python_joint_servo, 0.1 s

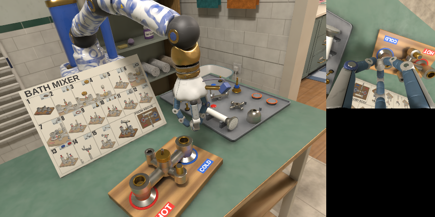R joints -3 60 10 51 -10 66 101, 694 76 139, 5 1 -100, 0 -100 -1, 20, tips 0 -19 146, 14 8 146, -17 9 146. Torso joints 595. Base. Camera 1072 -235 498, -74 43 -52, 56 82 -13
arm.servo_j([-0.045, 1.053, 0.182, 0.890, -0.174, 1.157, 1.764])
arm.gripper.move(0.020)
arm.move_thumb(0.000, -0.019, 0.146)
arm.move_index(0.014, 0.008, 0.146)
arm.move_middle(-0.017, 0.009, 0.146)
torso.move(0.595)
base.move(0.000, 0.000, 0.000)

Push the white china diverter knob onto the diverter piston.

arm.servo_j([-0.047, 1.054, 0.181, 0.889, -0.175, 1.157, 1.765])
arm.gripper.move(0.005)
arm.move_thumb(0.000, -0.012, 0.144)
arm.move_index(0.006, 0.004, 0.142)
arm.move_middle(-0.007, 0.003, 0.142)
base.move(0.000, -0.014, 0.000)
